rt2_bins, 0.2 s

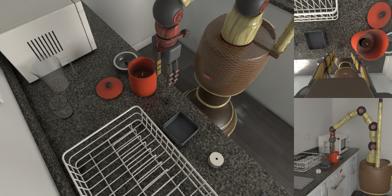R 540 -9 1079, -1 -1 -100, -6 -100 1, 62. Base. Camera 888 324 1666, -33 -43 -84, -75 66 -4

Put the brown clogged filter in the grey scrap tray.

0 133 95 134 128 128 128 135 128 128 128
